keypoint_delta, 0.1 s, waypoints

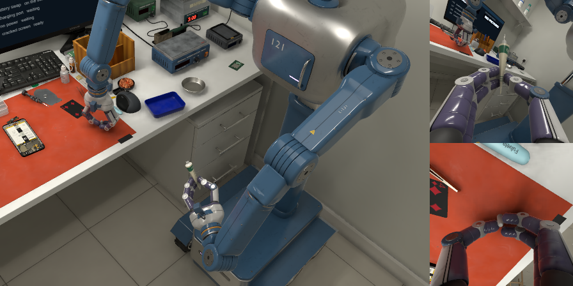R -261 1035 1046, 0 100 -1, 97 -1 -25, 2, tips 0 -12 130, 12 9 132, -12 6 130. L 63 961 774, -28 -8 96, 86 -45 22, 2, tips 0 10 145, 12 -10 147, -12 -7 146. Camera 1804, 8 71 70, 99 -12 0

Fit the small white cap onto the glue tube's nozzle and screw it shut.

R499492499504501499495501501t500504498i500495497m500500500 L499500500496503499504498501t500485493i500515493m500510495
